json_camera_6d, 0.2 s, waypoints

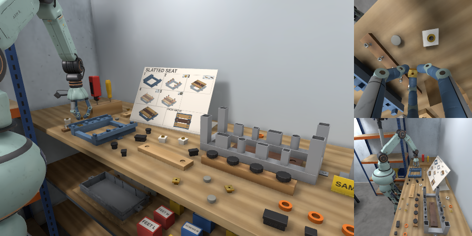R -487 -9 1091, 1 95 30, 21 -30 93, 20, tips 0 -18 146, 16 9 146, -16 9 146. Base. Camera 354, -2 -95 -30
{"arm": {"position": [-0.487, -0.009, 1.091], "rotation": [-0.977, -0.055, 0.208, 0.215, -0.299, 0.930], "gripper": 0.020, "thumb": [0.000, -0.018, 0.146], "index": [0.016, 0.009, 0.146], "middle": [-0.016, 0.009, 0.146]}, "base": [0.000, 0.000, 0.000]}

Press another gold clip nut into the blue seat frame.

{"arm": {"position": [-0.457, -0.025, 1.077], "rotation": [-0.899, -0.118, 0.421, 0.437, -0.273, 0.857], "gripper": 0.005, "thumb": [0.000, -0.010, 0.143], "index": [0.006, 0.003, 0.141], "middle": [-0.006, 0.004, 0.141]}, "base": [0.000, 0.000, 0.000]}
